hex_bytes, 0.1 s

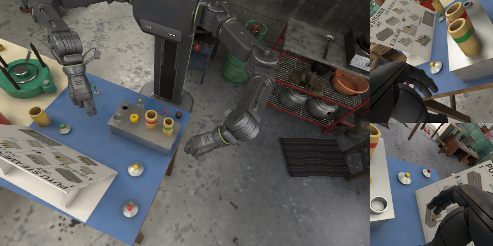R -244 623 433, -1 100 -1, 38 -1 -92, 60, tips 13 3 105, 20 76 105, 5 76 105, -8 34 56, -18 33 50. L 132 653 299, 0 100 0, 99 0 12, 32, tips 13 -17 105, 20 -62 105, 5 -62 105, -8 -34 56, -18 -33 50. Base. Camera 805, 12 84 52, 99 -14 0

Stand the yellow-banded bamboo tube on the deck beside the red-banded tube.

6F377980C8008008003608008008008008008008008008008008008008008008008037FC7FE80080080099E800800800800800800800800800800800800800800800800800800
